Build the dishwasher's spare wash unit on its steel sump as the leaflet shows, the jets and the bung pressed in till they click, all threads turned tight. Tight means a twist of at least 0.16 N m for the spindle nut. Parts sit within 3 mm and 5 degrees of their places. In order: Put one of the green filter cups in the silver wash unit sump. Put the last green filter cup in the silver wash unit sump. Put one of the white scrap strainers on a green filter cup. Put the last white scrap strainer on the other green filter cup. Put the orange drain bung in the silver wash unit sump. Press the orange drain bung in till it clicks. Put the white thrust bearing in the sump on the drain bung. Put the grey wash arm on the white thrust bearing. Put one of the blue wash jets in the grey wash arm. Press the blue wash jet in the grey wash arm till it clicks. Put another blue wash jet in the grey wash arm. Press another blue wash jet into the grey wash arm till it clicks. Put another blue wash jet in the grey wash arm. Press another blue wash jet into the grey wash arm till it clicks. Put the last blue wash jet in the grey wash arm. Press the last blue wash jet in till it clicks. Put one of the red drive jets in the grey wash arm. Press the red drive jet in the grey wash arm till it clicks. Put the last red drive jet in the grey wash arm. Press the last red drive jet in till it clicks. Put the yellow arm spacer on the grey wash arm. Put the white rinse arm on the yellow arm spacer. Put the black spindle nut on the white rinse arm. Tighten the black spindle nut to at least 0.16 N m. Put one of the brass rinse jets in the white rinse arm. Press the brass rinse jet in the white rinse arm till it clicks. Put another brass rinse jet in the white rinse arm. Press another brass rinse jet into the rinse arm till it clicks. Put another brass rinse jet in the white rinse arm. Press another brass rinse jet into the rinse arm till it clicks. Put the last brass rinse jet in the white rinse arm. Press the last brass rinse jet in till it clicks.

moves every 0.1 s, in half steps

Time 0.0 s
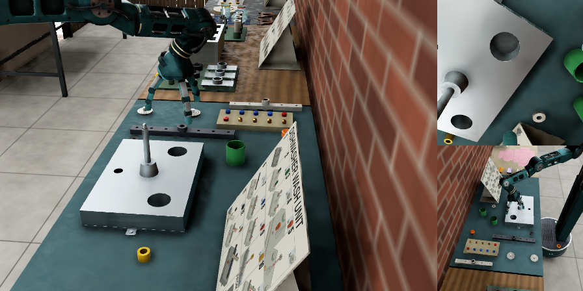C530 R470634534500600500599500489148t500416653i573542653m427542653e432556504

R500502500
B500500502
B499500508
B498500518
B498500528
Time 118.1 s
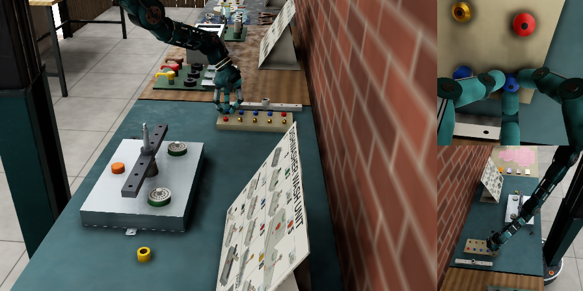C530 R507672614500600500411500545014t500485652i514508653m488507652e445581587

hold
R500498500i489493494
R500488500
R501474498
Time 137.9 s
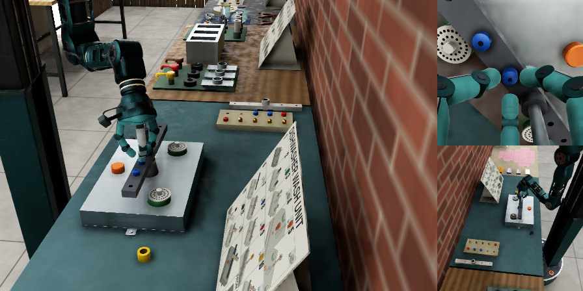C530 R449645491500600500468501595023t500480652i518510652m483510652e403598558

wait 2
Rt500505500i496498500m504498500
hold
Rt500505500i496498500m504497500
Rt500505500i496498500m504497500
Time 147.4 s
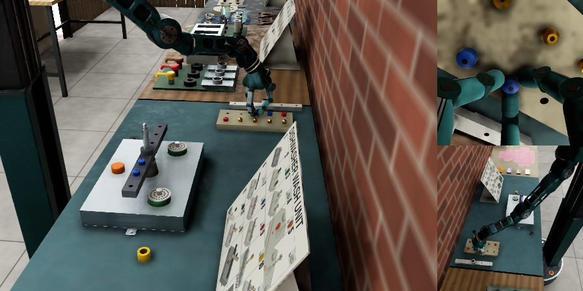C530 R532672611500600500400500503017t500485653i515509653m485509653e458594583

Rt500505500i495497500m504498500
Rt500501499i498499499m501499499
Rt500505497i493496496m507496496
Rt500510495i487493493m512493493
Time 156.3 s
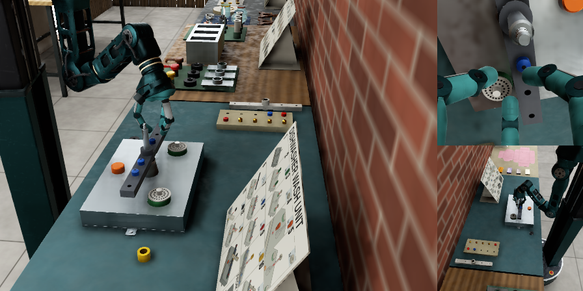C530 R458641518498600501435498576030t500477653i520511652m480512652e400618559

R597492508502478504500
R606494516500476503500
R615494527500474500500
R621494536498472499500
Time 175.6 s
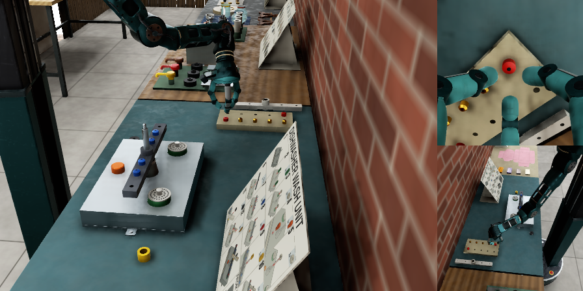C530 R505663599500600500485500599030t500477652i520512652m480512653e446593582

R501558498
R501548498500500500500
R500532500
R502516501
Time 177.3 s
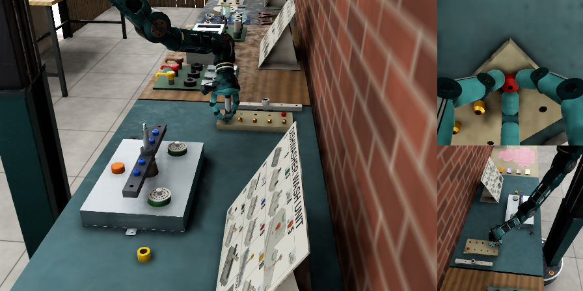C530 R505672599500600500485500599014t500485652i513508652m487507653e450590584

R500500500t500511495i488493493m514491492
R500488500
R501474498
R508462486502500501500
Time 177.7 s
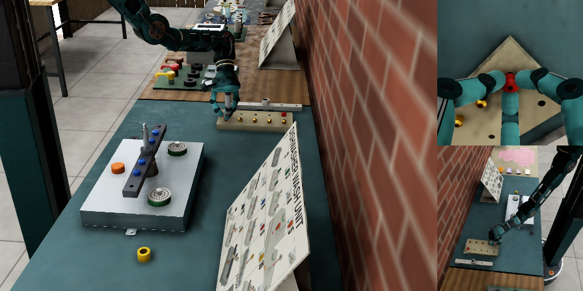C530 R505668598500600500485500599013t500485652i513508652m488507653e449591583

R516458470505502503500
R524458441508502506500
R530458416510502507500
R526460394513504506500
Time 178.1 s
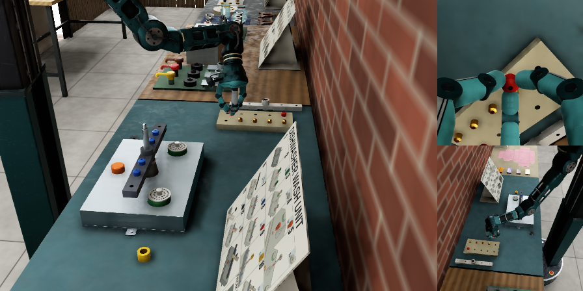C530 R509660588497600505487494599013t500485652i513508652m488507653e449593576

R521464380514504505500
R512468372514502505500
R503470370510500502500
R495472372510500500500t500511495i488493493m514491492
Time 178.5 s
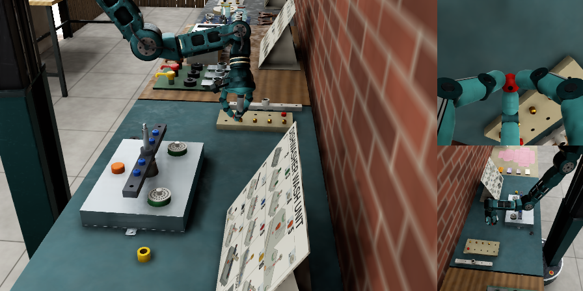C530 R512652562494599516489484598013t500485652i513508652m488507653e448596562

R488474372508500499500
R477476373507498497500
R468478375505498496500
R460480376502498497500
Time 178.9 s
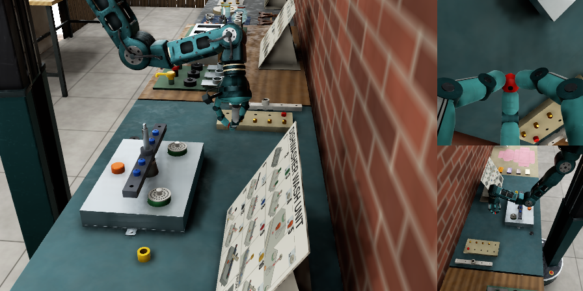C530 R508647536496598521488478597013t500486652i513508652m488507653e444598550

R453480379499498494500
R445482383
R439482386496498495500t500512494i486492492m516490491
R431484390495498497500m516490491
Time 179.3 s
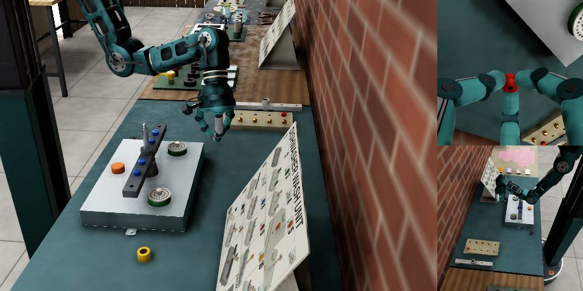C530 R497642511499598521486479597013t500486652i513508652m488507653e437600542

R426486394493498495500m515490491
R419488399491500496500m515490490
R412488403490500498500
R407490410488500499500
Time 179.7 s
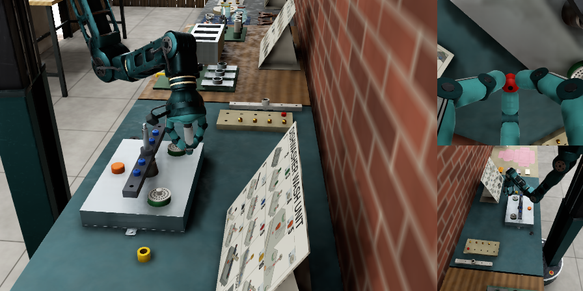C530 R477639487502599515484486598012t500486652i513508652m488507652e428602537

R403492415487500501500
R399496424486500502500
R399500431484500501500m515490491
R410506444486500502500
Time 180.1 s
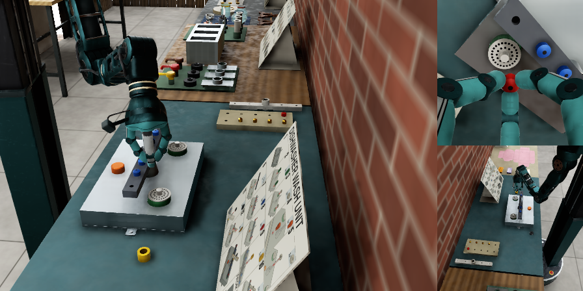C530 R456638471502600505485495599012t500486652i513508652m488507652e419604536

R424514459489502502500
R448522476493502503500
R471526489496500502500
R488518496
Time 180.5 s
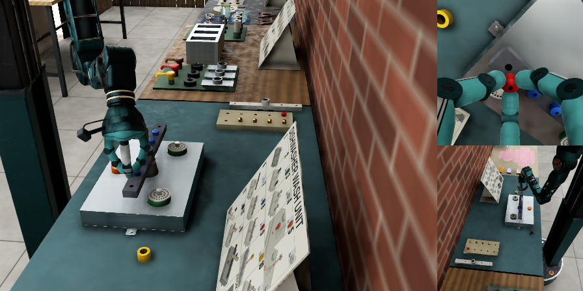C530 R447642466500600501485499599012t500486652i513508652m488507652e414606538

R497508498497500500500
Rm515490491
R502502501m515490491
R502504501m515490491
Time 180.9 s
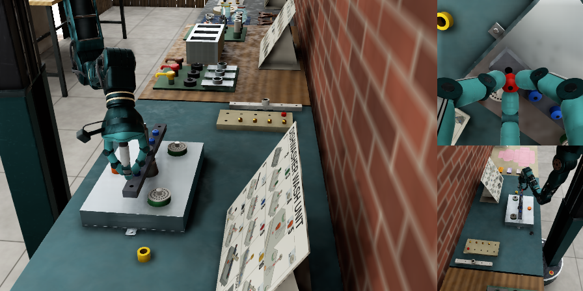C530 R446642466500600500485500599012t500486652i513508652m488507652e414606538

R504512501m515490491
R507520500m515490491
R504522501m515490491
R502518501m515490491
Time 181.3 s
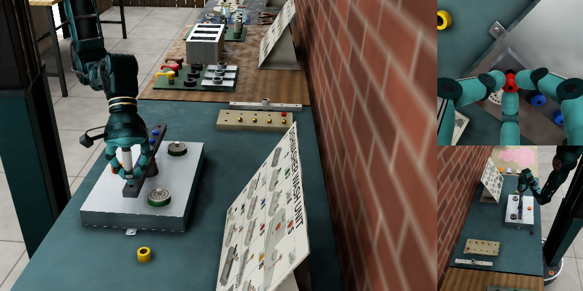C530 R447645466500600500485500599012t500486652i513508652m488507652e414606539

R500516500m515490491
R500514500m515490491
R500514500m515490491
R500512500m515490491
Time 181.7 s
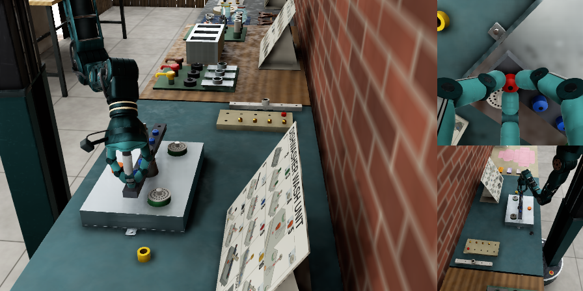C530 R447648466500600500485500599012t500486652i513508652m488507652e414606539

R497508500m515490491
R496504502m515490491
R497502500m515490491
Rm515490491
Ri486491492m515489491
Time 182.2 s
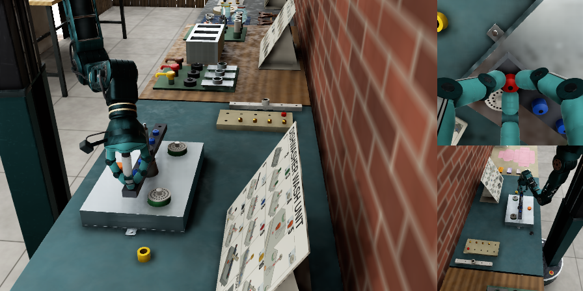C530 R447649466500600500485500599012t500486652i513507652m488507652e413606540

R500502500i486491492m515489491
Rt500509496i490493494m511492494
Rt500503499i496498498m504497498
R500500500t500499500i501500500m499500500
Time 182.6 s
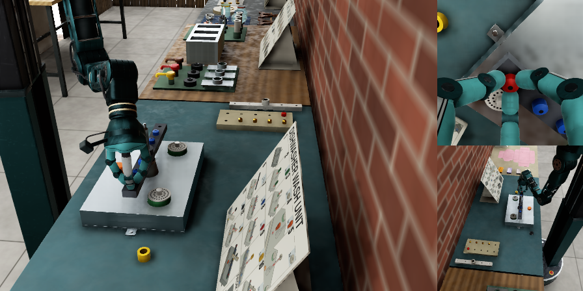C530 R447649466500600500485500599014t500485653i514508652m487507653e413606540

Rt500499500i501501500
R500498500t500498500i501501500m499501500
R500496500t500498499i502501499m498501499
R500490500t500496499i503502499m497502499
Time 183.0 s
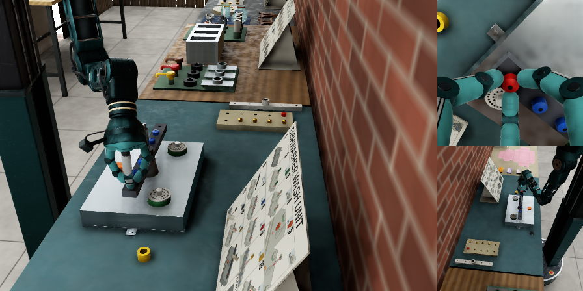C530 R447648466500600500485500599018t500482652i515509652m485509653e413606540

R499486502t500497500i503502500
R497484500i502501501m497502500
R497490500
R500498500
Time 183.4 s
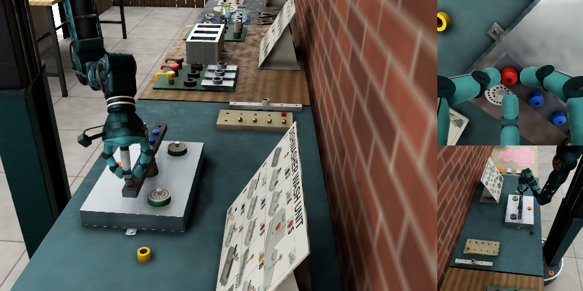C530 R446645466500600500485500599025t500480652i518510652m482510652e414606539

hold
hold
Rt500503500i498499500m502499500
Rt500505500i496498500m504498500
Rt500505500i496498500
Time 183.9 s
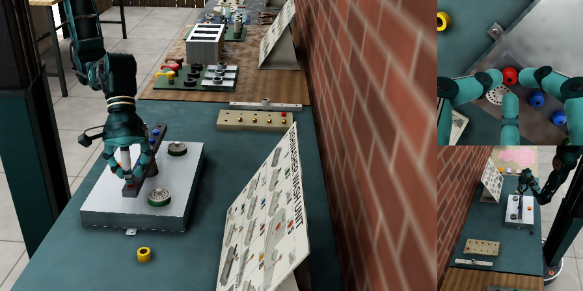C530 R447645466500600500485500599019t500483652i516509653m484509652e414606539

Rt500505500i496497500m504498500
Rt500505500i496497500m504498500
Rt500505500i496497500m504498500
Rt500505500i495497500m504497500
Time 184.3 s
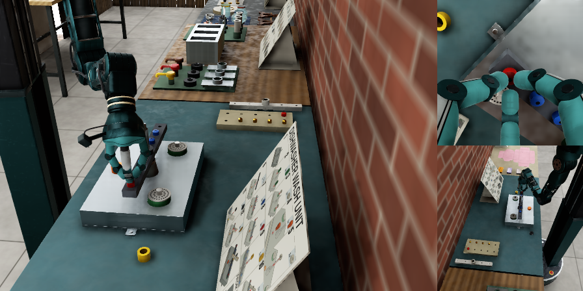C530 R447645466500600500485500599008t500489653i511506653m488507653e414606539

Rt500505500i495497500m505497500
Rt500505500i495497500m505497500
Rt500504500i495497500m505497500
Rt500502499i497498499m503498499
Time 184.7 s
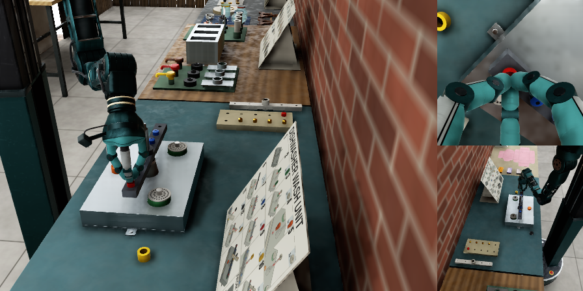C530 R447645466500600500485500599000t500493654i508504654m492505654e414606539

R500510500t500506497i493496496m506496496
R500520500i493496496m506496496
R500524500
R500526500
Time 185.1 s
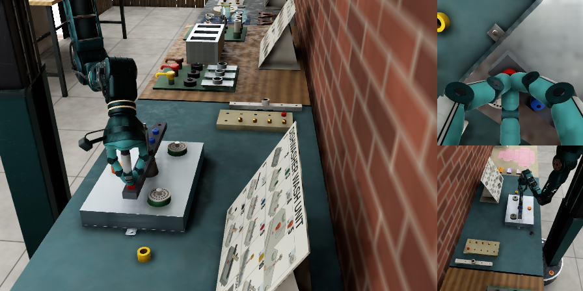C530 R447647466500600500485500599000t500493653i507504653m493504653e413606540

R499528502t500508497i491495495m509495496
R499534502
R500536500
R500534500t500508496
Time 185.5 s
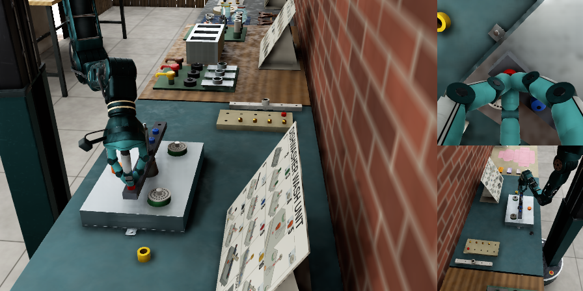C530 R447648466501600498485502599000t500494653i507504653m493504653e413606540

hold
hold
R499522502t500505497i493496496m507496497
R497510500t500497498i501500498m499501498
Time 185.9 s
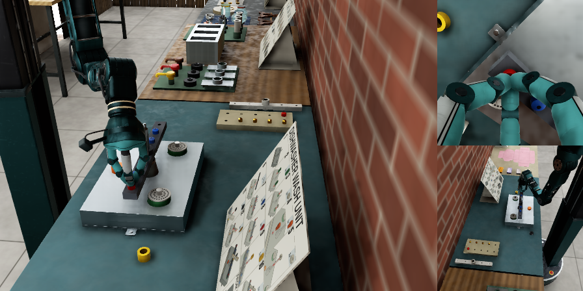C530 R447648466501600499485501599000t500493653i507504653m493504653e413606540

R498496499t500487499i510506499m490506499
R500480500t500484500i513507500m487507500
R507464500500498500500
R515462506500496500500
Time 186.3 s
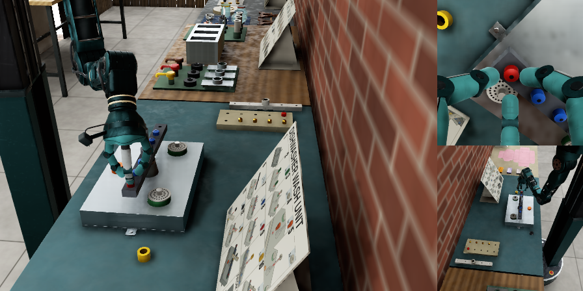C530 R448643466500600500484500599027t500478653i519511653m481511652e414606539

R542464510500488500500
R569472517500482500500
R595482528500476500500
R610490541500470500500
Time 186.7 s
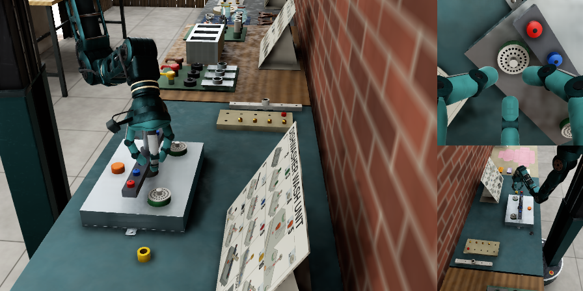C530 R463637470500600500471500596030t500477653i520512653m480512652e419604536

R614496553500468500500
R611502561500468500500
R608506569500468500500
R602508574500468500500
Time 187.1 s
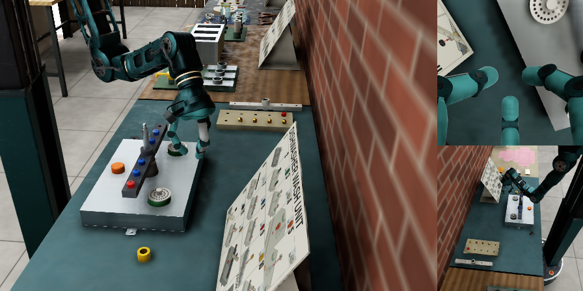C530 R486637484499600499449500586030t500477653i520512653m480512652e428603537

R597510581501470498500
R594510586501470498500
R589512592501470498500
R583514598501470498500
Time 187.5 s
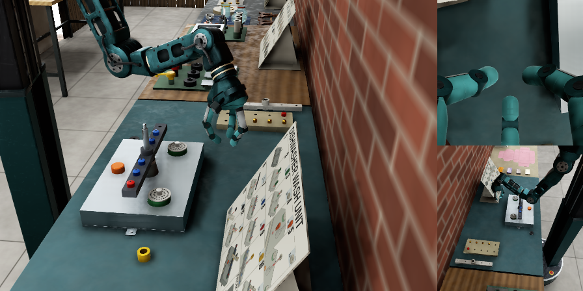C530 R506639502499600499432500573030t500477653i520512653m480512652e436601541

R575516602501470498500
R570514606501470498500
R560516609501470498500
R555516612501470498500
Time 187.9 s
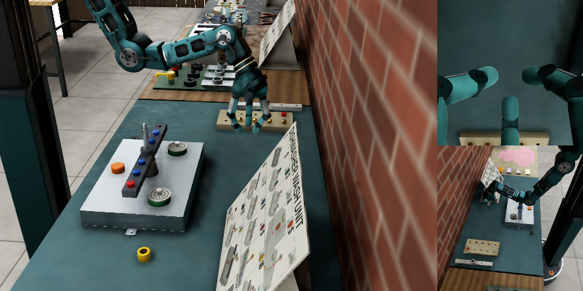C530 R520642524500600499417500556030t500477653i520512653m480512652e442599547

R547518617500472500500
R542518620500472500500
R534520622501472498500
R528518623501472498500
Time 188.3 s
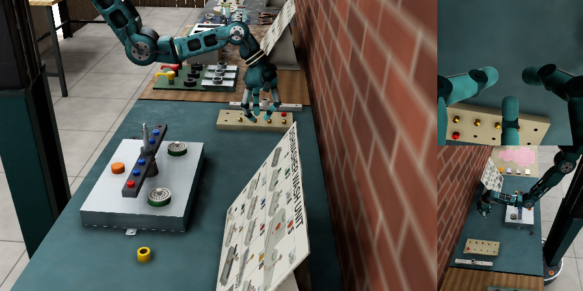C530 R528646549500600499408500538030t500477653i520512653m480512652e446597555

R520520624501472498500
R514520625501472498500
R506522624503472500500
R498522624502472501500
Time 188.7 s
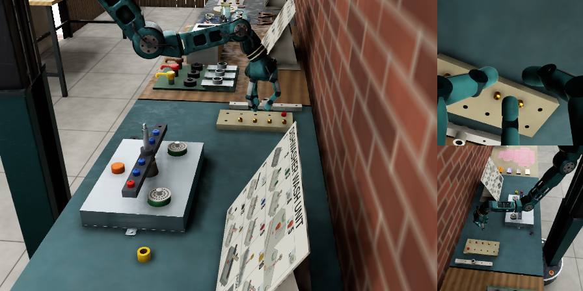C530 R531650575500600499402500518030t500477653i520512653m480512652e449595565

R490522625502472501500
R484524623501472498500
R477526619501474498500
R474524614503474500500
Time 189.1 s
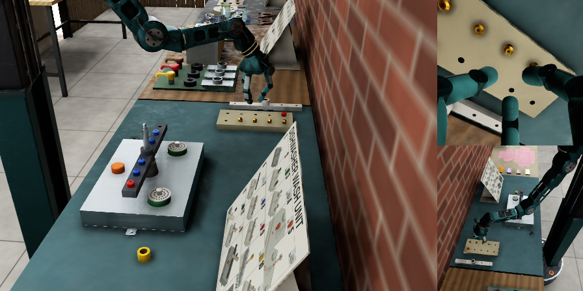C530 R527654601500600499400500499030t500477653i520512653m480512652e449594574

R472520598502478501500
R474520579502482501500
R480516557501488498500
R485512536501492498500
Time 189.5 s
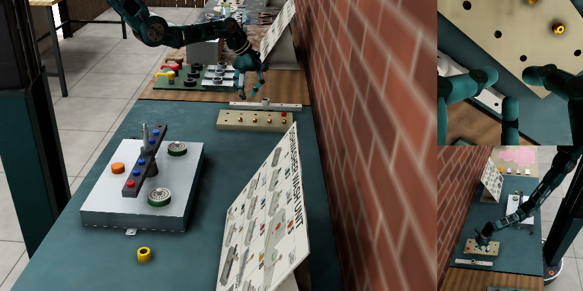C530 R523658616500600500401500487030t500477653i520512653m480512652e448592581

R492506519502494501500
hold
hold
hold
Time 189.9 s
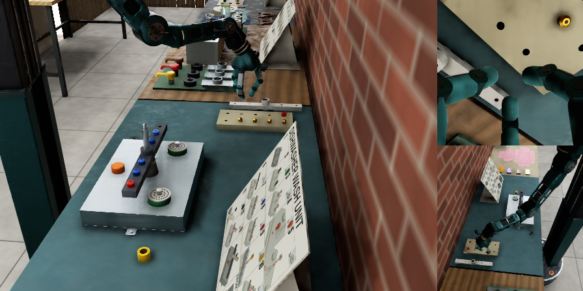C530 R522658618500600500401500485030t500477653i520512653m480512652e448592582

B501500500
B509500496
B524500489
B541499478
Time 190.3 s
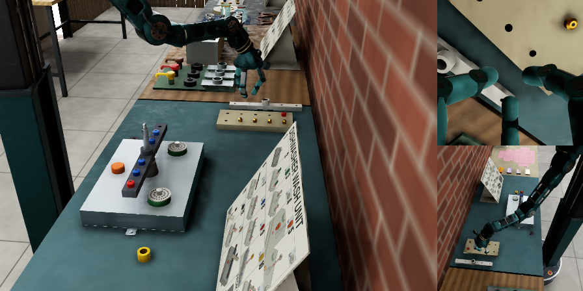C530 R526657618500600500401500485030t500477653i520512653m480512652e452592583

R511510498 B551498468
B553497467
B547498471
B535498479
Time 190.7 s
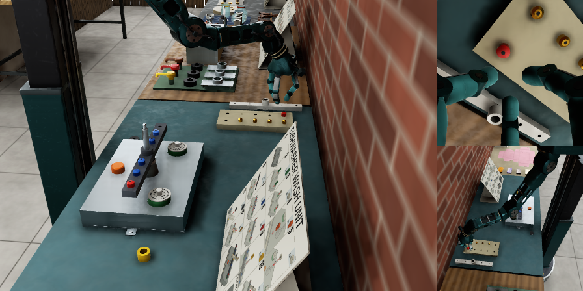C530 R552659610499600500400499492030t500477653i520512653m480512652e475592579

B517498487
R486492503
R489494503
hold
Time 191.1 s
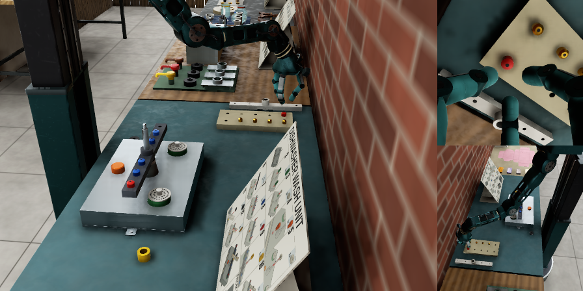C530 R556658607500600500400500494030t500477653i520512653m480512652e480592578

hold
hold
hold
hold
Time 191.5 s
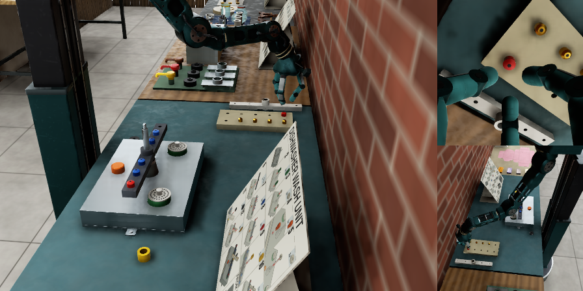C530 R556658607499600500400499494030t500477653i520512653m480512652e479592578

hold
R496520502 B500500500
R500542504
R501558503498500499500
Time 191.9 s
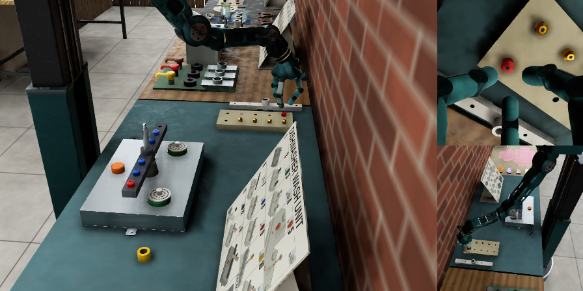C530 R556663608499600500400499494030t500477653i520512653m480512652e480591579

R502558501
R500548500
R500532500
R500516500
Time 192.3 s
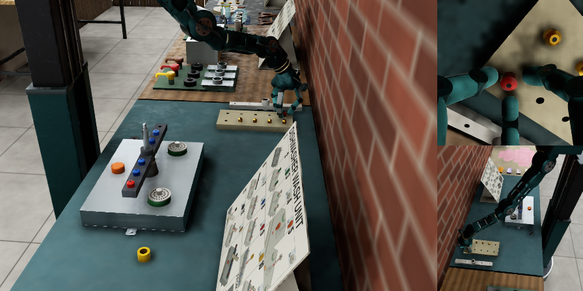C530 R556672608500600500400500494030t500477653i520512653m480512652e484588581

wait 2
R502500501
hold
R502498501
hold
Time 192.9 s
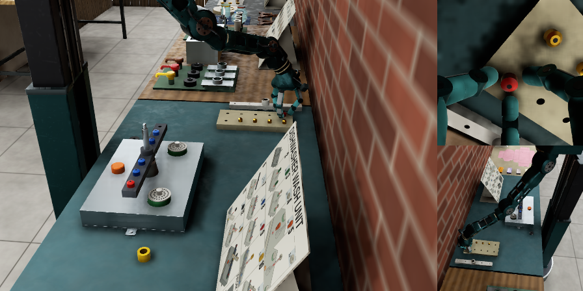C530 R556672608500600500400500494030t500477653i520511653m480512652e484588581

hold
hold
R500504500t500505500i495497500m504498500
hold
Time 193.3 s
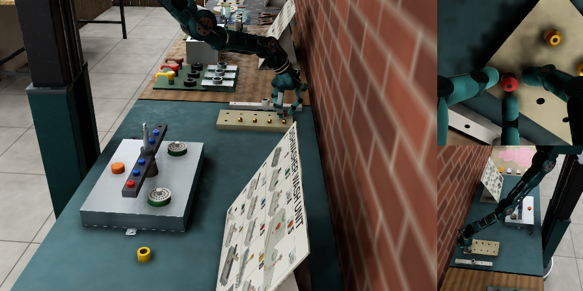C530 R556672608500600500400500494025t500479653i518510653m481511652e484587581

Rt500505500i495497500m504498500
Rt500505500i495497500m504498500
Rt500505500i495497500m504498500
Rt500501500i497498500m504498500
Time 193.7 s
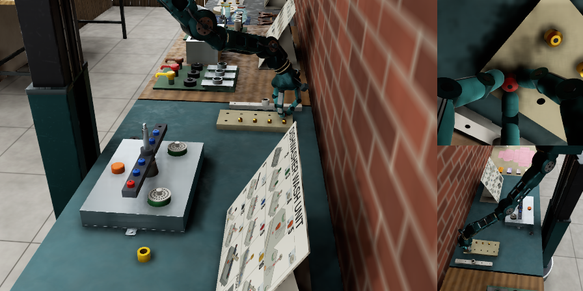C530 R556672608500600500400500494016t500484653i514508653m485508652e484587581

Ri499500499m504497500
Rm502499500
Rt500507497i492495496m505497497
Rt500511495i487492493m509495494
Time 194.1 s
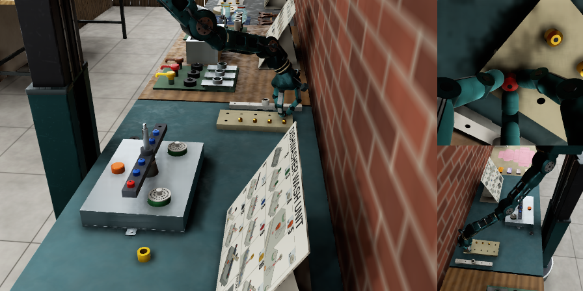C530 R556672608500600500400500494014t500484653i513508653m487507653e484587581

R501496498t500511495i486492493m510494494
R501480498t500510496
R494466499500502500500
R481458496498504499500
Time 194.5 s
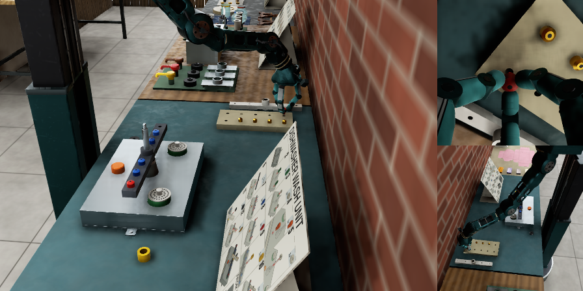C530 R556667608500600500400500495013t500485653i513507653m488507652e482590580

R459454490498506499500t500510495i487492493m510494494
R432452481497510501500t500511494i485491492m512493493
R409450473497514501500t500513494i484490491m513492492
R396446468497516501500i483490491m514492492
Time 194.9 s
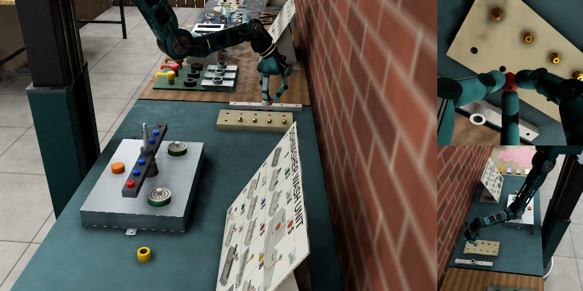C530 R541656603501600498400501503012t500485652i513507653m488507652e467600574

R390446462500516500500i483490490
R390448459502516501500
R400456461501514503500
R415462467501512503500
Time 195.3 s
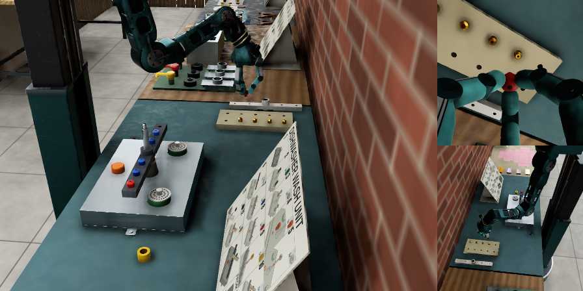C530 R519645596501600499401501513012t500485653i513507653m488507652e449606566

R434470474501510503500
R455480481501508503500
R475490488
R490498494499502502500t500511495i486491492m512493493
